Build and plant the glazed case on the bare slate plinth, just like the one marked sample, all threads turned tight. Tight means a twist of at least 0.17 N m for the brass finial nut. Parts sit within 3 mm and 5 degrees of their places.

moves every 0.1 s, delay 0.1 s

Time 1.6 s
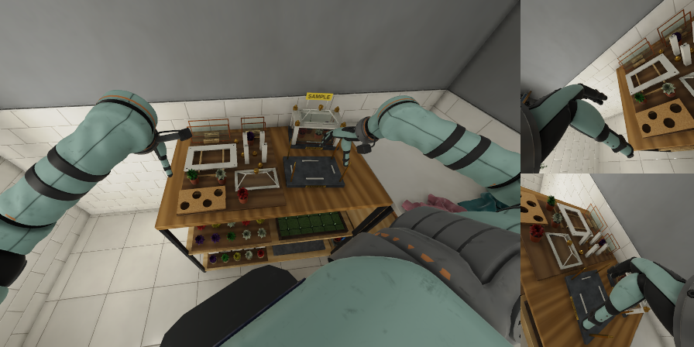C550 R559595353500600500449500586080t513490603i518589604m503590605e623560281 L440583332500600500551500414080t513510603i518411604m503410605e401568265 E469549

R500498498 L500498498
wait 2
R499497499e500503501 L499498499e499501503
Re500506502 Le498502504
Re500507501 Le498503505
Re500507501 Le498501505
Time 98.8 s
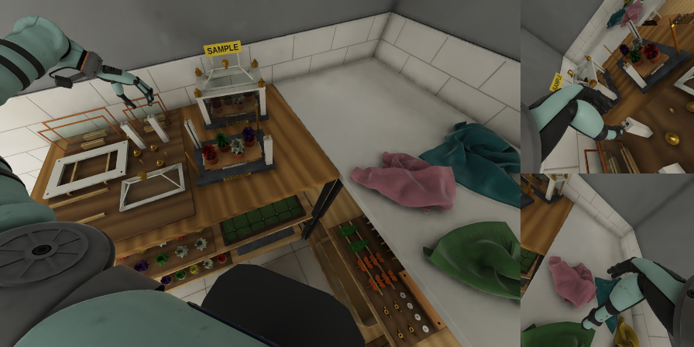C556 R600549288500600500514500599080t513490603i518589604m503590605e623517196 L404578374500600500406500466034t513484605i520437606m505437605e385534296 E520547

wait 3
L500505498
L499511498
L499512498
L500510498
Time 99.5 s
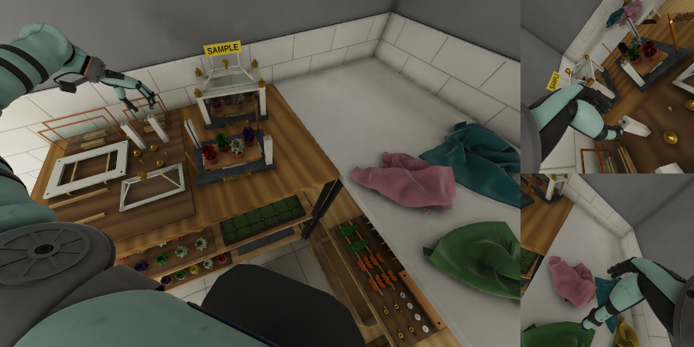C556 R600549288500600500514500599080t513490603i518589604m503590605e623517196 L403582374500600500406500466034t513484605i520437606m505437605e384535296 E520547

L500505498
hold
L501498499
hold
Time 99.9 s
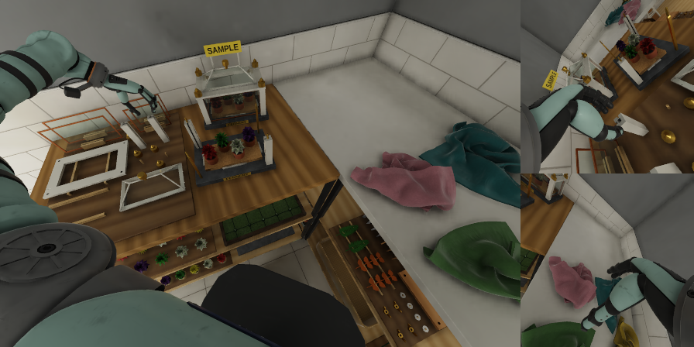C556 R600549288500600500514500599080t513490603i518589604m503590605e623517196 L403584374500600500406500466034t513484605i520437606m505437605e384535296 E520547

L500499499
L500505499
L501510499
Re499499501 L501512499e500512502
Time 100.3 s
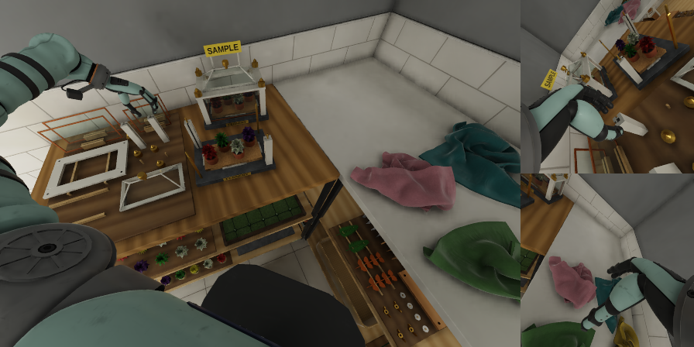C556 R600549288500600500514500599080t513490603i518589604m503590605e623517196 L403586374500600500406500466034t513484605i520437606m505437605e384536296 E520547

L500513498t500497500i500504500m500502500e499515500
L500512498t500491500i500506500m500508500e499513501
L500509499t500489500i500506500m500511500
L500504499t500495500i500506500m500505500
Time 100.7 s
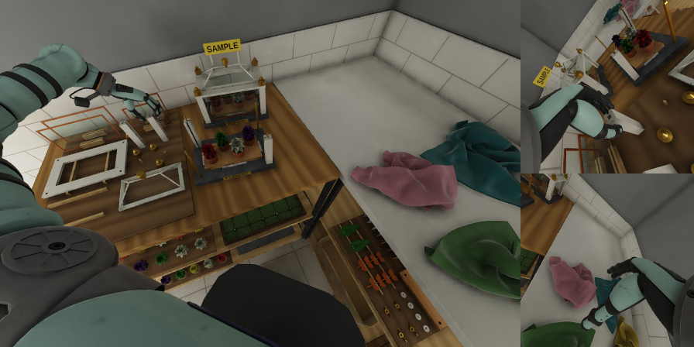C556 R600548287500600500514500599080t513490603i518589604m503590605e623516195 L403591373500600500406500466025t513479605i520442606m505441605e384540296 E520547

Lt500496500i500506500m500505500
Lt500498499i500502499m500501499
Lt500495498i500502499m500502499
hold
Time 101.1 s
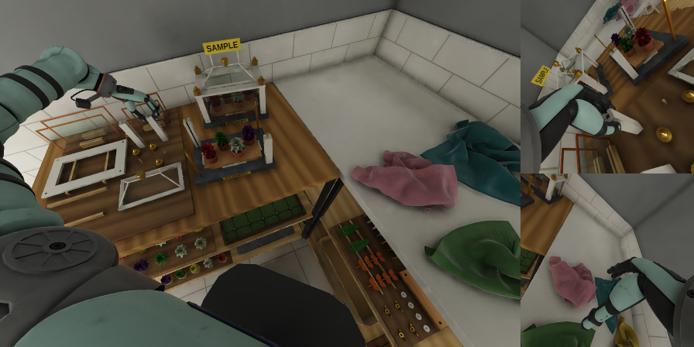C556 R600548287500600500514500599080t513490603i518589604m503590605e623516195 L403592373500600500406500466018t513476605i520446606m505446605e383540296 E520547

Lt500493498i499503499m500504499
L501496499
L501488498t501494499
L501480497e500498499
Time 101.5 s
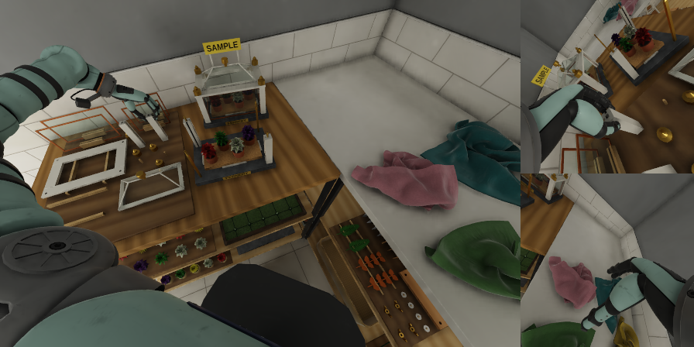C556 R600548287500600500514500599080t513490603i518589604m503590605e623516195 L403591373500600500406500466016t513475604i520446605m505446605e384540296 E520547

L507472492e496495495
L514468485e493487488
L521469476500502500500e492475481
L526475470
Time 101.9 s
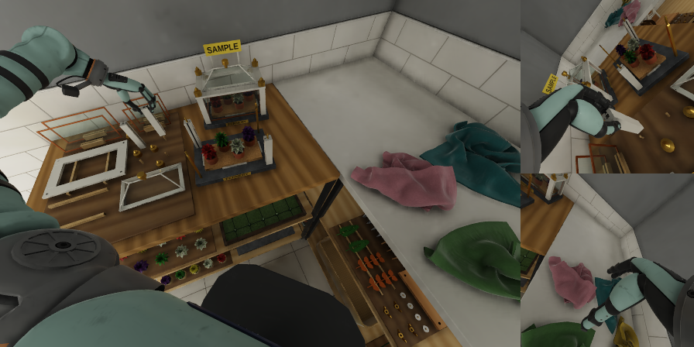C556 R600549288500600500514500599080t513490603i518589604m503590605e623516195 L409579368500600501406500467016t513475604i520446605m505447605e381534290 E520547

L522484476499502500500
L513490486
L508493491
L507494491
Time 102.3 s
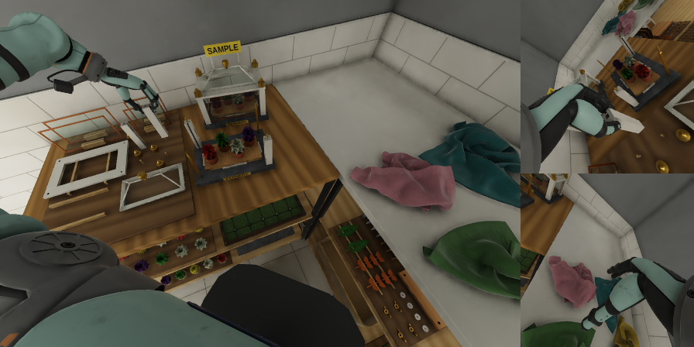C556 R600549288500600500514500599080t513490603i518589604m503590605e623516196 L416574361499600500405499469016t513475604i520446605m505447605e380526286 E520547

L507493490e499496494
L509492490500501499500e498503496
L511494489499502499500e493519497
L510492487t499494499i500503500e489530496
